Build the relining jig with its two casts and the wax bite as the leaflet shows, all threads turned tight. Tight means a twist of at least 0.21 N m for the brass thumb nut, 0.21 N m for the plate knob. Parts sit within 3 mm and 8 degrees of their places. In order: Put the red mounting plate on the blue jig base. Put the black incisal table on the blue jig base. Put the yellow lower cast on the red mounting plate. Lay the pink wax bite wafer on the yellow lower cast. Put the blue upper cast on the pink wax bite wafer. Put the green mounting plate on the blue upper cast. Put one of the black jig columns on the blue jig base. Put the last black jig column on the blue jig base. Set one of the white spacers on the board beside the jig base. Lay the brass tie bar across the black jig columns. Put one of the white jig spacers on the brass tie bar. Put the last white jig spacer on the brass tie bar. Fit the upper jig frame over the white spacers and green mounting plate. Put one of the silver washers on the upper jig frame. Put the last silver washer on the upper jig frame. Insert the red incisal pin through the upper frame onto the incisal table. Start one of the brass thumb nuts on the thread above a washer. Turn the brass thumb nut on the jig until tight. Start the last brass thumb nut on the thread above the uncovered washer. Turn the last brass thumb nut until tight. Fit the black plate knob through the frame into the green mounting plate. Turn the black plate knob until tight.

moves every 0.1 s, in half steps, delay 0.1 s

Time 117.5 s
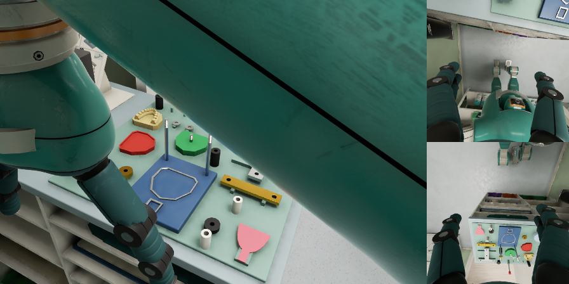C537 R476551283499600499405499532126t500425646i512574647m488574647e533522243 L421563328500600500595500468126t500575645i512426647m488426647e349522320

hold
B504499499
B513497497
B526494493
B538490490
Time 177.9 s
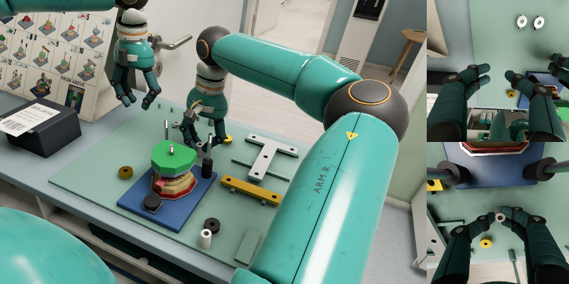C537 R501606388494600502410493542007t500489645i512512646m488513646e549546326 L463589403499600501591501458026t500522645i512479646m488479647e392538384

Rt500502499i500498499m500498499
R500506500t500499500i500501500m500501500
Rt500498500i500502500m500502500
R500502500t500497500i500504500m500504500
R500484500t500496500i500504500m500504500
R502462499t500491500i500509500m500508500
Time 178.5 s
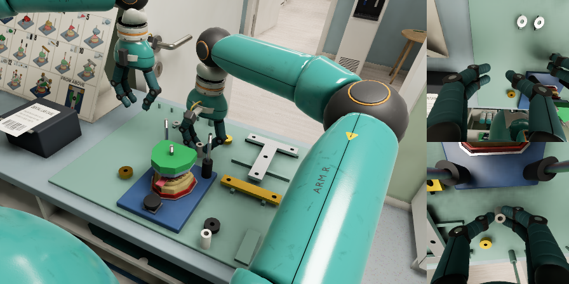C537 R501607388494600502410494542011t500486645i512514646m488515646e550546327 L463589403499600501591501458026t500522646i512479646m488479647e392538384

R514438492i500507500m500506500e502468484
R528426480e513460473 L501498497
R547430457499500498500t500497500 L508490484502492499500
R564446440 L517478467504480498500
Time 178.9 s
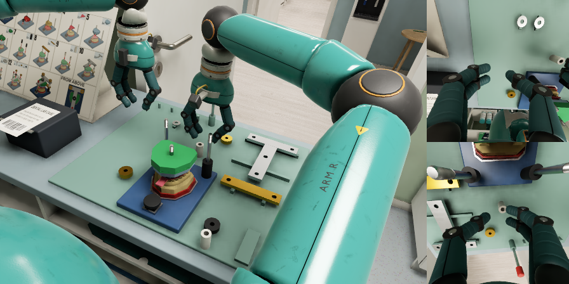C537 R504595386494600502410494542027t500478645i512522646m488522646e551540323 L463589403499600501591501458026t500522646i512479646m488479647e392538384

R574464427497500499500 L531464442507466495500
R574476421e563488422 L545454424509456494500
R567486415497500499500e559490418 L554452415510448492500e537450474
R563492410 L560456415509444490500e548446470
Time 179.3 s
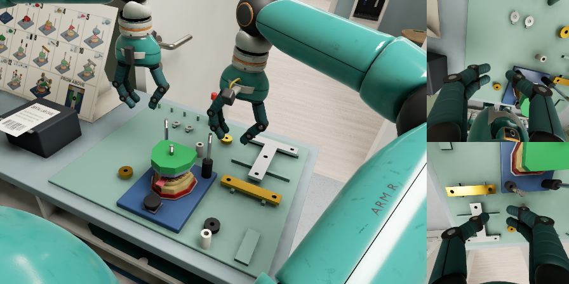C537 R519586371495600502409495542029t500476645i512523646m488522646e564536309 L470582392502600506598499480026t500522646i512479646m488479647e395532381

R557496408498500496500 L568464416508440488500e556448467
R552502404 L574476421507438486500e567464473
R546506401 L580490426507438484500e577478477
R540506397497502499500 L587504432508436484500e589492479
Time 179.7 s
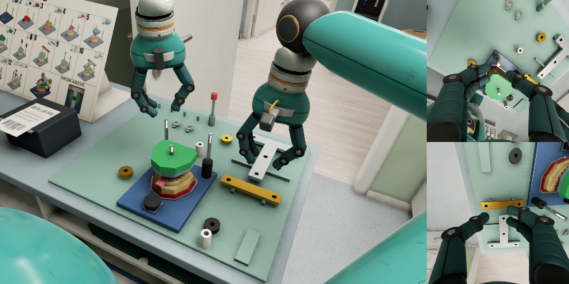C537 R531585351497600501409496542029t500476645i512523646m488522646e575537289 L484574374506599514597491523026t500522646i512479646m488479647e407522375

R533508396 L590522440508438482500e593502479
R526508394497500497500 L591538448505442481500e590502472
R520508395 L589554458505446481500
R515510399 L583566464503450481500
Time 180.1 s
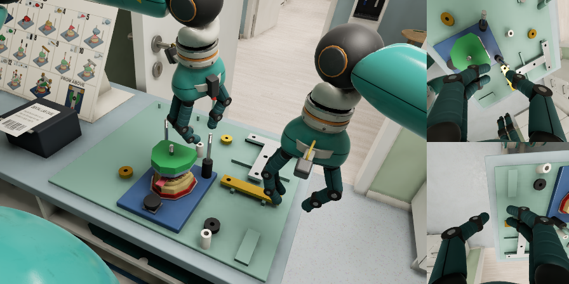C537 R539587328498600501410498543029t500476645i512523646m488522646e582540267 L503578361510597523576477561026t500522646i512479646m488479647e426521369

R509508421497500499500 L579572472503456481500
R504504446 L572574480502462484500
R502502473 L553562487502472488500
L534544493501482491500
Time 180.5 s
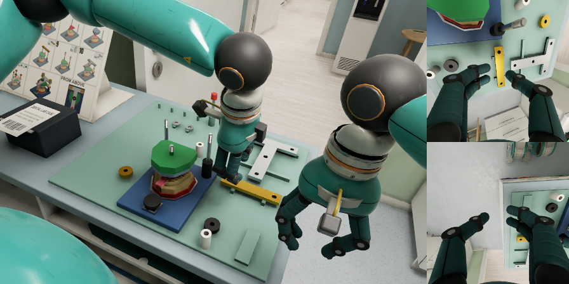C537 R541589311499600500410499543029t500476645i512523646m488522646e583545251 L521593355513595530548468581026t500522646i512479646m488479647e444525363

L516522498
L506506500501498497500
L500498500
hold
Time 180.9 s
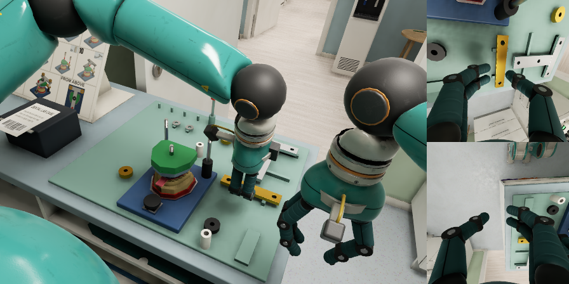C537 R541589310499600499409499543029t500476645i512523646m488522646e583545250 L526599354514594532540465585026t500522646i512479646m488479647e449528361

hold
hold
Lt500507501i500505499m500507498
Lt500509502i500507498
Lt500509501m500507498
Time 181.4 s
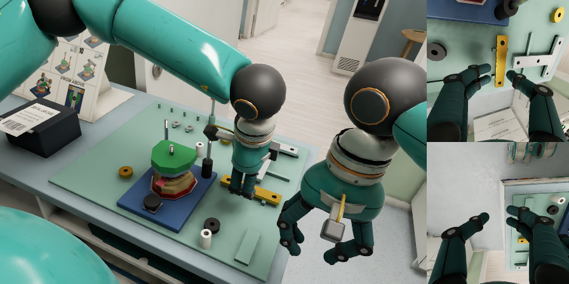C537 R541589310499600499410499543029t500476645i512523646m488522646e583545250 L525599354514594532540465585027t500526646i512482646m488482646e449528361

Lt500508501i500506498m500507498
Lt500507500i500506497m500506497
Lt500507500i500506497m500506497
Lt500506499i500506497m500506497
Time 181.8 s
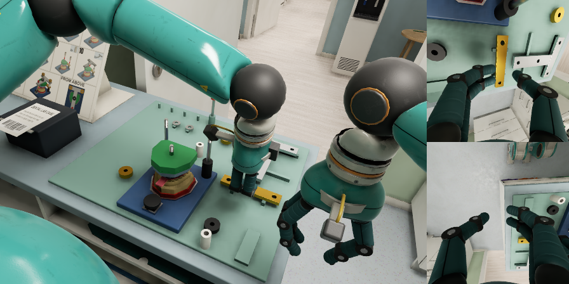C537 R541589310499600499410499543029t500476645i512523646m488522646e583545250 L525599354514594532540465585029t500536647i512489643m488490643e449528361

Lt500506499i500506497m500506497
Lt500507499i500506497m500506497
Lt500507499i500506497m500506497
Lt500507499i500505497m500506496
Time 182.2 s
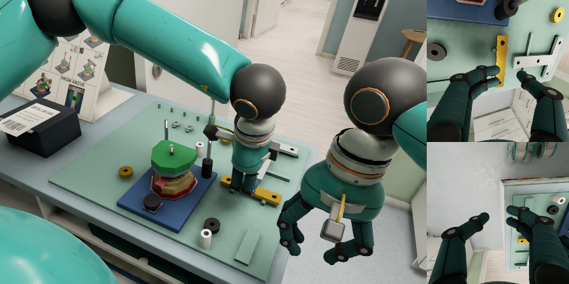C537 R541589310499600499409499543029t500476645i512523646m488522646e583545250 L525599354514594532540465585030t500543646i512496639m488497640e449528361

Lt500506500i500505498m500506497
L500506500t500504500i500508497m500507497
L499532498
L501558497500498500500m500503498
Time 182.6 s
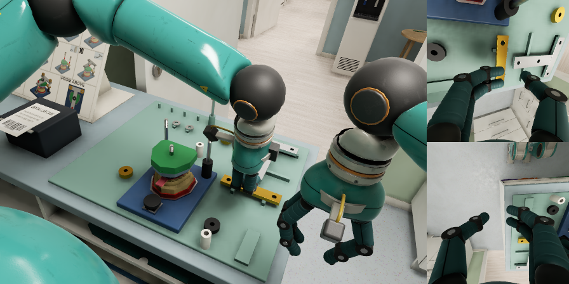C537 R541589310499600499409499543029t500476645i512523646m488522646e583545250 L525600354514594532540465585029t500550646i512504636m488505636e449528361

L501562497
L499550498
L500532500
L500520500
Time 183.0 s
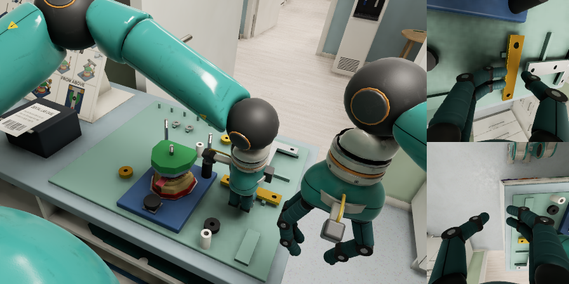C537 R541589310499600499410499543029t500476645i512523646m488522646e583545250 L525611354514594532539465585027t500550646i512507635m488507634e452533362

L500510500
hold
hold
hold
Lt500482500
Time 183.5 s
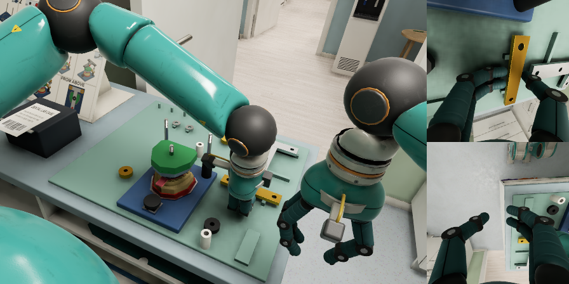C537 R541589310499600499410499543029t500476645i512523646m488522646e583545250 L525613354514594532539465585027t500550646i512507635m488507634e452534362

Lt500481500
Lt500481499
Lt500480498i500502499m500502500
Lt500480497i500504498m500504499
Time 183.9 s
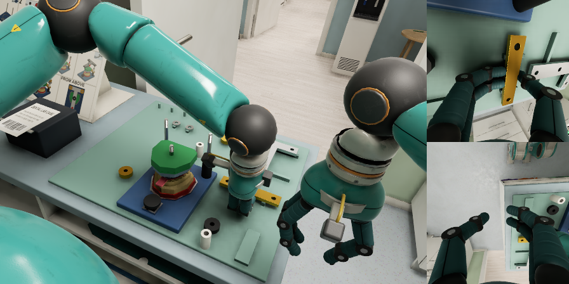C537 R541589310499600499410499543029t500476645i512523646m488522646e583545250 L525613354514594532539465585018t500540647i512505636m488505635e452534362

Lt500480496i500506496m500506498
Lt500479496i500509495m500509496
Li500510494
Lm500510494
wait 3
L499500498
L499484498500502500500
R496502502 L496462502500510500500
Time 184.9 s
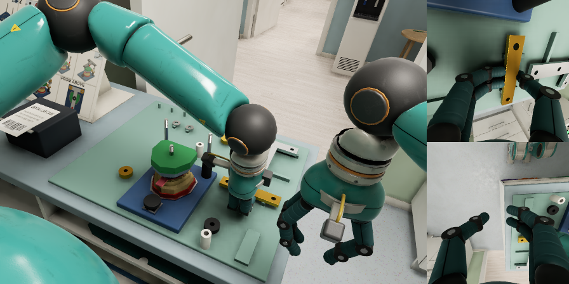C537 R541589310499600499410499543029t500476645i512523646m488522646e583545250 L525613354514594532539465585017t500539647i512505636m488505636e452534362

R485504506 L489430511500534500500
R469510515 L478408520500560500500e427466534
R444516527501500502500 L471408525498578501500e412476544
R422522536 L470418527498588501500
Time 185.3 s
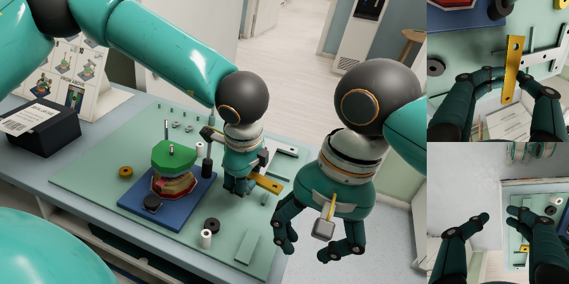C537 R538590311499600499410499543029t500476645i512523646m488522646e583544253 L523600355521594528559465573017t500538647i512504636m488504636e443529366

R409520541502500504500 L468434528500592500500
R407518542e477464602 L468442528500592500500
R407516542503500503500e466464602 L470448527500592500500
R413514540e462470597 L471454529500592500500
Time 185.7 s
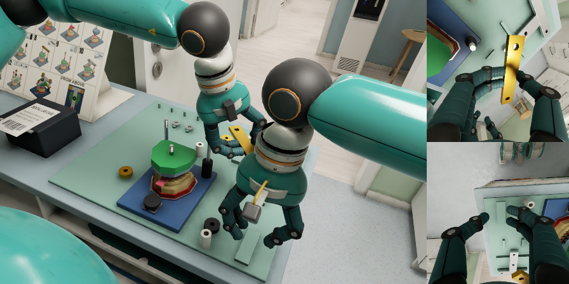C537 R520594319497600499410498543029t500476645i512523646m488522646e580538273 L517585361533594508591466522017t500538647i512504636m488504636e426531377

R435512531502500504500e467484574 L471462529500592500500
R458508519e478492546 L473468528502592499500
R480504508e489496522 L474474526502592499500
Re496498506 L474480526500592500500
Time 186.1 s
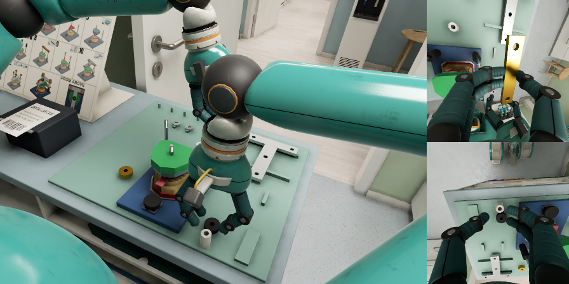C537 R506597326496600500410497543029t500476645i512523646m488522646e573533290 L510576366531594486585466460017t500538647i512504636m488504636e420538382

L475488528500592500500
L475494528500594500500
L474502526500594500500
L475512523500592500500e535498486
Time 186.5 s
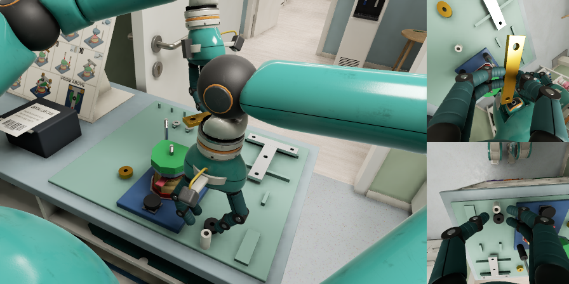C537 R505597326496600501410496543029t500476645i512523646m488522646e573533291 L504573372514594469541466415017t500538647i512504636m488504636e426544383

L475524523502590499500e527476481
L477528522502584499500e521470478
R500500500 L482530518500568500500e517484484
L486526514500548500500e511492491
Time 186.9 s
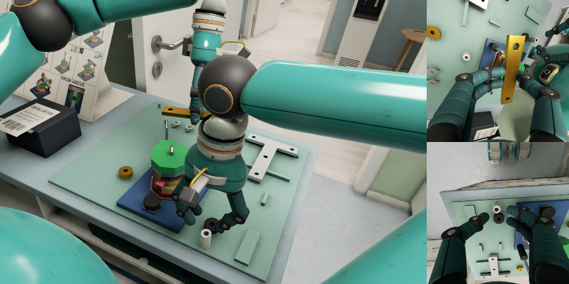C537 R505597326496600501410496543029t500476645i512523646m488522646e573533291 L498578377492594467481466408017t500538647i512504636m488504636e432541380

L492516507500524500500
L498502501500508500500
hold
hold
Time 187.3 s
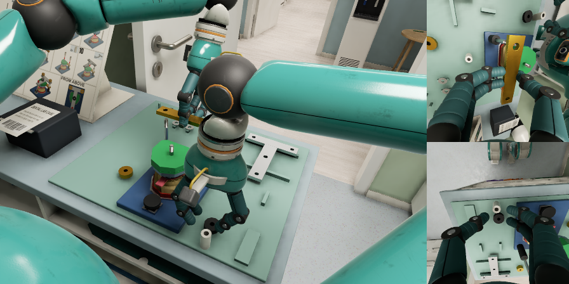C537 R505597326496600501410496543029t500476645i512523646m488522646e573533291 L496581379485594469461466415017t500538647i512504636m488504636e434540379

L502508499
L502518499501500502500
L502524499
L502526499
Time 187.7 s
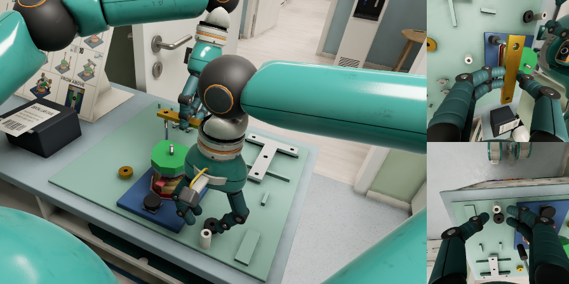C537 R505597326496600501410496543029t500476645i512523646m488522646e573533291 L496583379485594470461466415017t500538647i512504636m488504636e434541379

L500538500
L498552501
L501558502
L501556502
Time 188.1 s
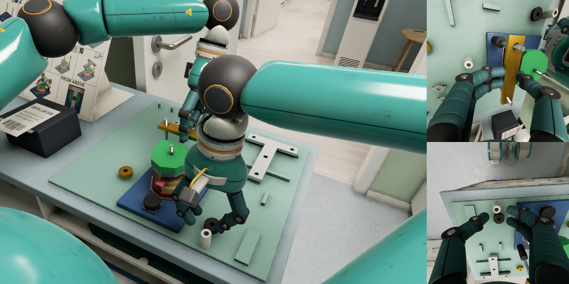C537 R505597326496600501410496543029t500476645i512523646m488522646e573533291 L496592378484594470461466414017t500538647i512504636m488504636e433545381

L500544500
L500528500e497508503
L500512500e502496499
Le500500500
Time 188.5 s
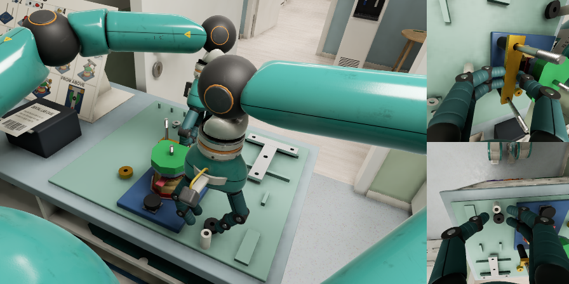C537 R505597326496600501410496543029t500476645i512523646m488522646e573533291 L496601379484594470461466415017t500538647i512504636m488504636e432549383

hold
hold
hold
Lt500499500i500494505m500493505
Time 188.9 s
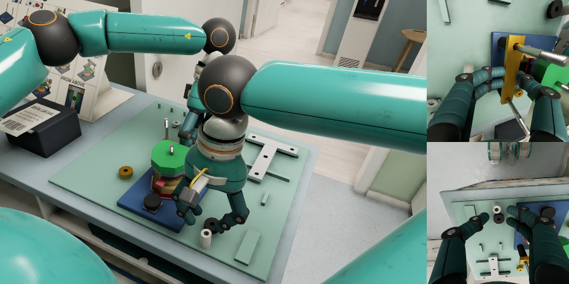C537 R505597326496600501410496543029t500476645i512523646m488522646e573533291 L496602379484594470461466414017t500538647i512504636m488504636e432550383

Lt500499500i500490506m500490506
Lt500499500i500487507m500488507
Lt500499500i500490505m500491505
L501502502i500497503m500497503
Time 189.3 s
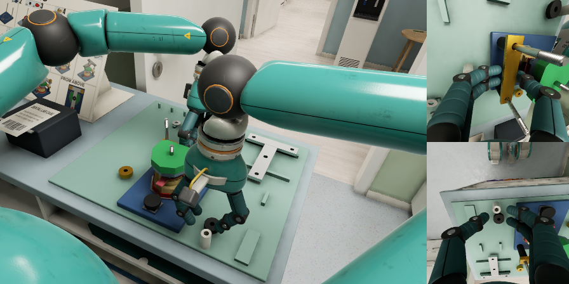C537 R505597326496600501410496543029t500476645i512523646m488522646e573533291 L496602378484594470461466415026t500539647i512496642m488496642e432549383

Li500501501m500501501
Li500503500m500503500
hold
Li500502500
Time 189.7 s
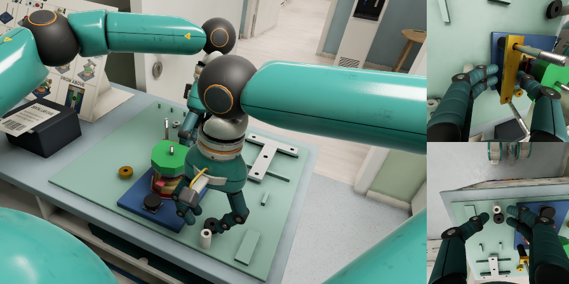C537 R505597326496600501410496543029t500476645i512523646m488522646e573533291 L496602379484594470461466414029t500540647i512493645m488494645e432550383

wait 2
R502520499t500504500i500496500m500496500 L500494500
R504538498 L501486502
R504540498500498500500t500504500i500496500m500496500 L502476506
R502530499t500504500i500496500m500496500 L506466509
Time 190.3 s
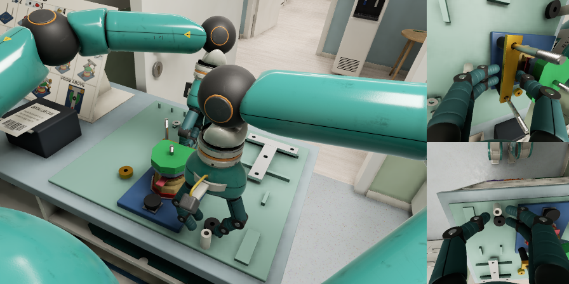C537 R505601326496600500410496543024t500479645i512520646m488520646e573535291 L496600379484594470461466414028t500539647i512495645m488495645e432549383

R500520500t500504500i500496500m500496500 L506450510
R500514500t500504500i500496500m500496500 L505440513
Rt500504500i500496500m500496500 L505448511i500499501m500499501
Rt500504500i500496500m500496500 L502462510501498502500
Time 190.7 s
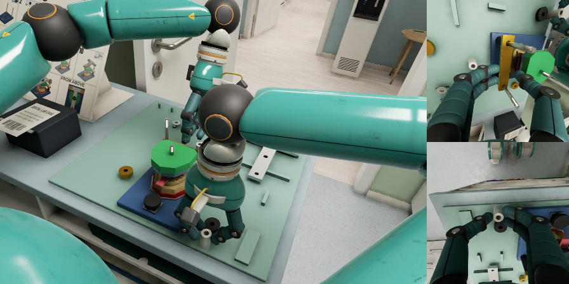C537 R505606326496600501409496542015t500484645i512516646m488515646e574537293 L497590381485594470461466414027t500538647i512495645m488495645e435545380

Rt500504500i500496500m500496500 L492474512505486502500
Rt500499500i500496500m500501500 L476480516511470506500e471474503
Rt500501500i500499500m500499500 L454478525519446510500e441462509
Rt500504499i500498499m500497499 L438472534526426511500e422456510
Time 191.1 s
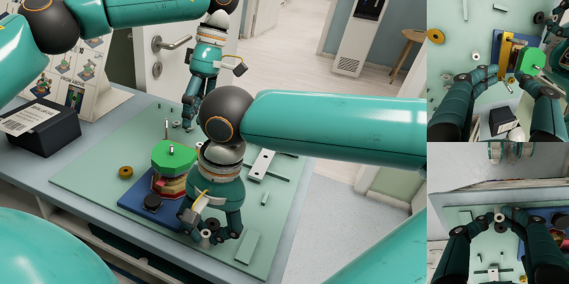C537 R505606326496600501409496542010t500486645i512512647m488513647e574537293 L496584384485595472471469409028t500538647i512494646m488493646e434541379

Rt500508497i500497498m500494498 L428474540528414510500e411458508
R498496501t500506497m500496498 L429482542527410508500e410462502
R500482504t500506498i500496499m500495499 L429496542524408505500e409472500
R501464513 L429512542522406502500e409480498
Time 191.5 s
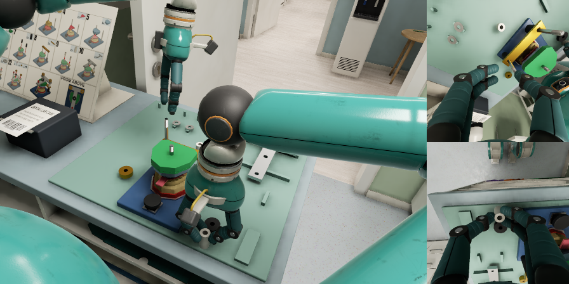C537 R505606326496600501409496542007t500488645i512512646m488512646e574537293 L481579392492598484530487406028t500538647i512494646m488493646e415532381

R501440534m500495498 L430532541521410498500
R500424554i500495498e479472511 L437546536518418497500
R500420569e470472523 L455544527512438497500
R501424577t500506497e469476530 L472532516507462497500
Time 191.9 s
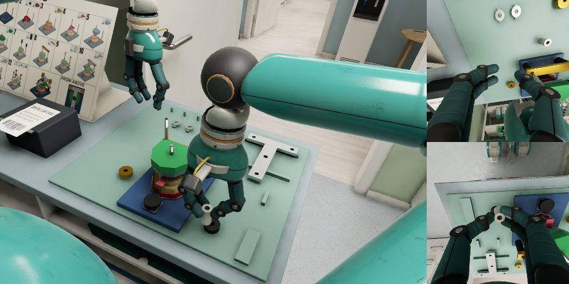C537 R505594333496600501409496542007t500487645i512512646m488512646e571533293 L467585401499600497582499443028t500538647i512494646m488493646e396530380

R503428581t500507497m500495498 L488516507504482498500
R502434585i500495498m500494498
R500446591499502498500t500508497i500494498
R501456592
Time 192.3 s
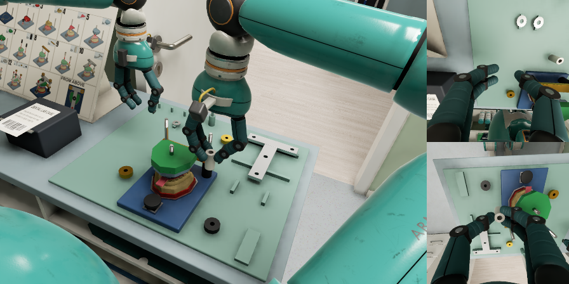C537 R505578350495600500409496542007t500488645i512512646m488512646e564529301 L463589403501600500591499459028t500538647i512494646m488493646e392531380

R500476575
R500492552e474498526 L500500500
R501500528
hold
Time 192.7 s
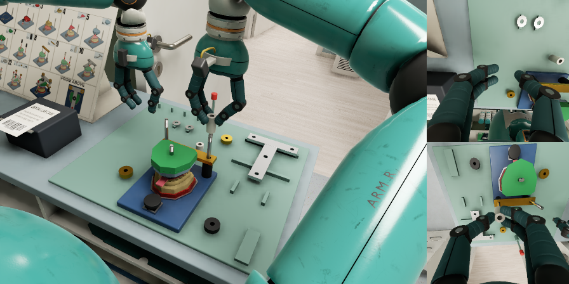C537 R505572366496600500410497543007t500488645i512512646m488512646e556528311 L463589403501600500591499459028t500538647i512494646m488493646e392531380

hold
hold
R502506499502500504500
R504512498502500506500
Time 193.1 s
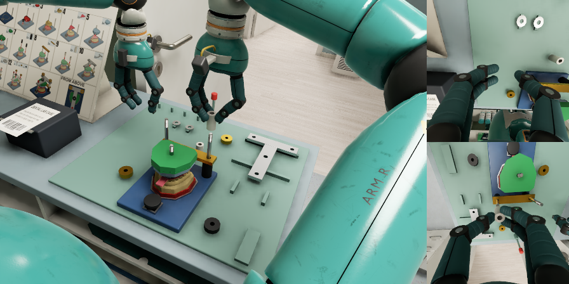C537 R505572367496600500410496543007t500488645i512512646m488512646e555528311 L463589403501600500591499459028t500538647i512494646m488493646e392531380

R502518499502500506500
R500522500
R499532498
R499544498
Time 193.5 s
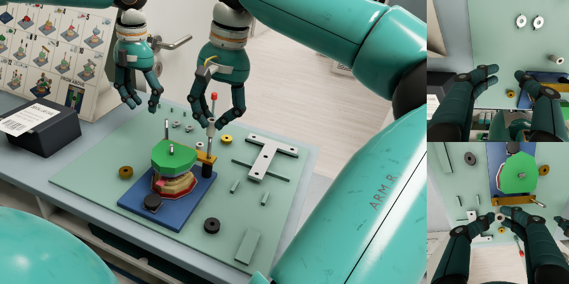C537 R506577367493600502410493542007t500488645i512512646m488512646e558531311 L463589403501600500591499459028t500538647i512494646m488493646e392531380

R500558500
R498562501e509518505
R500546500
R499526498
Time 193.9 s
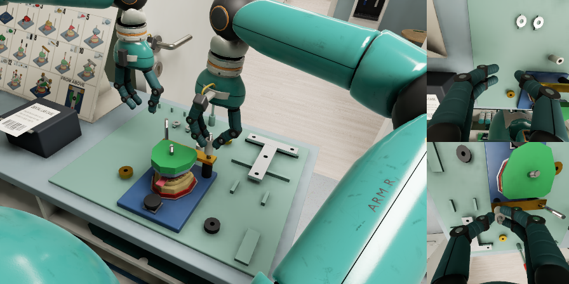C537 R506588367493600501410493543007t500488645i512512646m488512646e560535312 L463589403501600500591499459028t500538647i512494646m488493646e392531380

R500512500
hold
hold
hold
R500502500t500504499i500497499m500497499 Lt500485498i500484501m500484501
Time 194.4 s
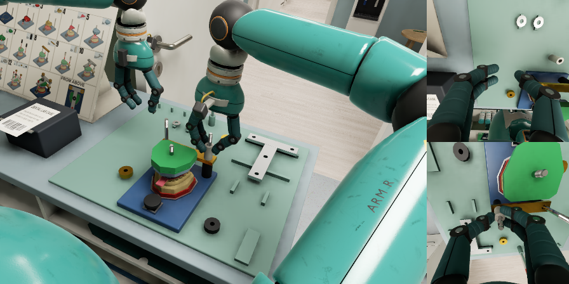C537 R506591367493600502410493543007t500488645i512511646m488512646e561536312 L463589403501600500591499459028t500538647i512494646m488493646e392531380

R500504500t500501500i500499500m500499500
Rt500499500i500502500m500502500
R500500500t500497500i500503500m500503500
R500486500t500496500i500504500m500504500
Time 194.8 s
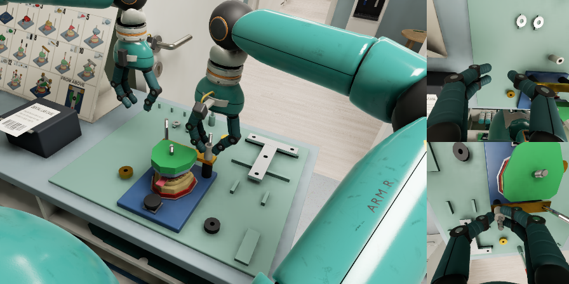C537 R506591367493600502410493543009t500487645i512512647m488513647e561536312 L463589403501600500591499459028t500525645i512480647m488480647e392531380

R501468502t500492500i500509500m500508500
R509450505t500485500i500516500m500516500
R520442511t500485500i500515500m500515500 L502502499
R542456524499500498500t500489500 L516506496
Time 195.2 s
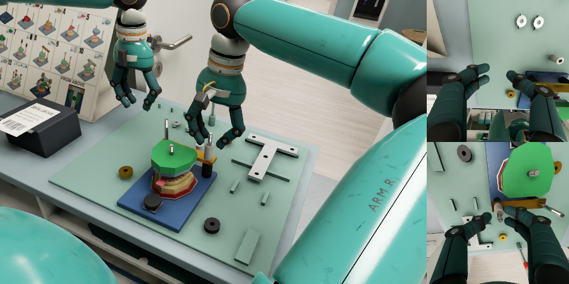C537 R506585368493600502410493543027t500478646i512521647m488522647e560534311 L463589403501600500591499459029t500524645i512478647m488478647e392531380

R563482537i500505500e500500500 L532512489501500502500
R577512546e504512505 L558518479
R580530549499500498500 L580522470501500502500
R580546548 L593520464501500502500
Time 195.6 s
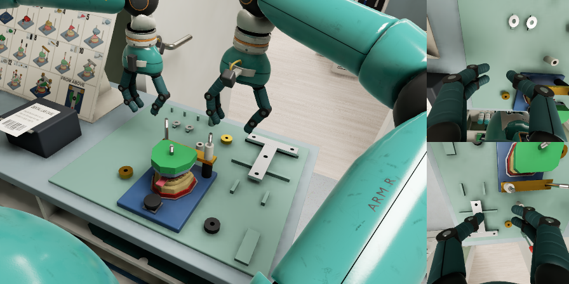C537 R518580375493600501410493543047t500467646i512531647m488532647e560534311 L470592401500600501591500459029t500524645i512478647m488478647e398531381

R575556545501500497500 L598518465e594500492
R569564541501500497500 L596518465501500502500
R560564536 L588514466
R544552528499500498500 L567512473
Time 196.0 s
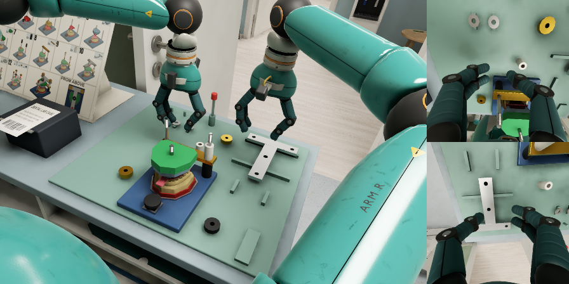C537 R534591385494600501410494542048t500467646i512532647m488532647e562542314 L490596393498600501591502459029t500524645i512478647m488478647e418532380

R526536517 L544510482502500499500
R510518509 L520506492
hold
L500498500500500500500
